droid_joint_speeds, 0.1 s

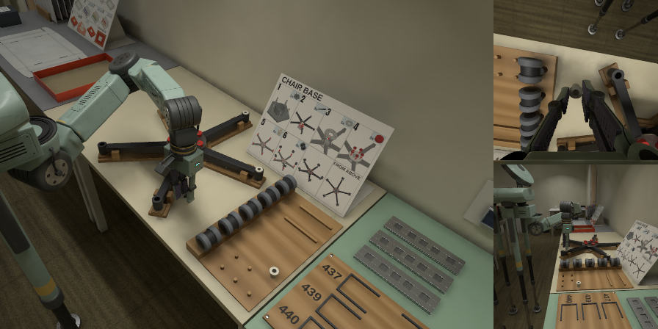R joints -21 107 69 123 62 96 64, 475 -261 134, -4 -1 -100, -16 99 -1, 22. Torso joints 532. Base. Camera 94 -827 828, 55 51 -66, 71 -70 6

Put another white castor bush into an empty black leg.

[-0.81, -0.27, -0.31, 0.44, -0.12, 0.21, 0.31, 0.83, -0.002, 0.000, 0.000, 0.00]
